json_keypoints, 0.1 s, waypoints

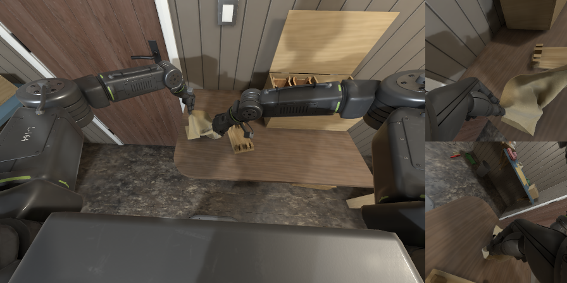R 469 -17 135, 25 -12 -96, -1 99 -13, 0, tips 12 38 105, 21 38 104, 5 44 107, -9 36 47, -18 35 43. L 588 130 130, -34 1 -94, -88 36 32, 0, tips 14 -33 106, 15 -43 106, 5 -36 104, -8 -36 47, -18 -35 43. Base. Head 3 57. Camera 125 4 610, 54 3 -84, 5 -100 0
{"right": {"points": [439.7, -2.7, 250.8, 469.3, -27.3, 136.7, 469.1, -7.5, 134.2], "thumb": [12.0, 37.7, 105.1], "index": [20.9, 38.1, 104.2], "middle": [5.2, 43.5, 106.6], "ring": [-8.6, 36.4, 47.2], "little": [-18.3, 35.4, 42.7]}, "left": {"points": [629.4, 129.5, 242.4, 579.4, 134.0, 133.0, 596.9, 126.9, 126.5], "thumb": [14.3, -33.3, 106.2], "index": [15.3, -42.8, 105.5], "middle": [5.2, -35.9, 104.2], "ring": [-8.3, -35.9, 46.9], "little": [-18.2, -35.0, 42.5]}, "base": [0.0, 0.0, 0.000], "head": [0.051, 1.002]}

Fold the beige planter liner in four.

{"right": {"points": [427.6, -6.3, 272.6, 457.1, -31.8, 158.6, 457.0, -12.0, 155.9], "thumb": [15.3, 58.7, 95.8], "index": [16.5, 31.4, 100.8], "middle": [4.3, 32.4, 100.2], "ring": [-8.9, 35.8, 46.8], "little": [-18.0, 35.5, 42.8]}, "left": {"points": [620.7, 115.3, 263.5, 577.9, 126.7, 151.5, 595.0, 117.9, 145.9], "thumb": [14.7, -58.1, 96.5], "index": [16.4, -29.3, 99.8], "middle": [4.1, -29.4, 100.5], "ring": [-8.5, -35.5, 47.2], "little": [-17.8, -34.6, 43.0]}, "base": [-0.2, 0.7, 0.000], "head": [0.051, 0.997]}
